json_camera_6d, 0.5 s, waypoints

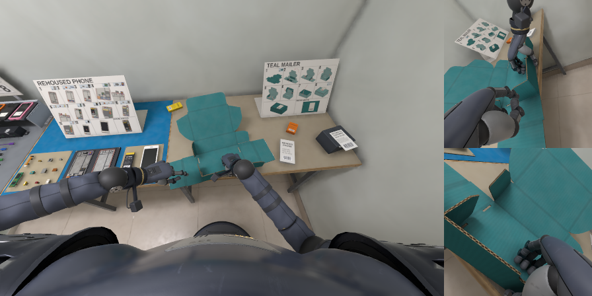R 27 104 729, 0 55 84, -33 -79 52, 42, tips 15 19 124, 21 77 125, 4 74 125, -12 71 121, -27 73 109. L -207 136 621, 8 47 88, -81 54 -22, 0, tips 33 -78 95, 29 -110 121, 5 -41 64, -10 -38 59, -22 -37 55. Base. Head 1 57. Camera 1509, 0 -54 -84
{"right": {"position": [0.027, 0.104, 0.729], "rotation": [-0.943, 0.279, -0.183, -0.334, -0.788, 0.517], "gripper": 0.042, "thumb": [0.015, 0.019, 0.124], "index": [0.021, 0.077, 0.125], "middle": [0.004, 0.074, 0.125], "ring": [-0.012, 0.071, 0.121], "little": [-0.027, 0.073, 0.109]}, "left": {"position": [-0.207, 0.136, 0.621], "rotation": [0.580, 0.697, -0.422, -0.811, 0.544, -0.216], "gripper": 0.000, "thumb": [0.033, -0.078, 0.095], "index": [0.029, -0.110, 0.121], "middle": [0.005, -0.041, 0.064], "ring": [-0.010, -0.038, 0.059], "little": [-0.022, -0.037, 0.055]}, "base": [0.000, 0.000, 0.000], "head": [0.019, 1.000]}

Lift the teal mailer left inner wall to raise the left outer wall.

{"right": {"position": [0.028, 0.112, 0.736], "rotation": [-0.942, 0.281, -0.181, -0.334, -0.771, 0.542], "gripper": 0.026, "thumb": [0.015, 0.025, 0.123], "index": [0.021, 0.074, 0.125], "middle": [0.004, 0.075, 0.125], "ring": [-0.012, 0.071, 0.121], "little": [-0.027, 0.073, 0.109]}, "left": {"position": [-0.238, 0.169, 0.620], "rotation": [0.676, 0.625, -0.391, -0.718, 0.679, -0.154], "gripper": 0.000, "thumb": [0.033, -0.079, 0.095], "index": [0.029, -0.110, 0.121], "middle": [0.005, -0.041, 0.064], "ring": [-0.010, -0.038, 0.059], "little": [-0.022, -0.038, 0.055]}, "base": [0.000, 0.000, 0.000], "head": [0.016, 0.998]}
